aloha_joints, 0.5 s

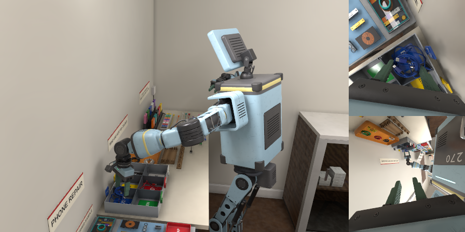R joints 83 78 -73 117 -17 59 -85, 345 -202 354, -10 98 -20, -99 -12 -9, 31. L joints 82 101 -95 85 -90 65 -118, 247 719 90, 2 10 -99, 97 -22 0, 68. Torso joints 508. Base. Camera -604 1449 872, 57 -74 -35, -78 -62 3
[1.431, 1.764, -1.653, 1.483, -1.573, 1.143, -2.058, 0.62, 1.454, 1.369, -1.266, 2.048, -0.301, 1.023, -1.487, 0.28, 0.508, 0.000, 0.000, 0.000]

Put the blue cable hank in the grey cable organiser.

[1.362, 1.692, -1.739, 1.416, -1.536, 0.991, -2.057, 0.57, 1.454, 1.368, -1.266, 2.048, -0.301, 1.023, -1.487, 0.28, 0.508, 0.000, 0.000, 0.000]
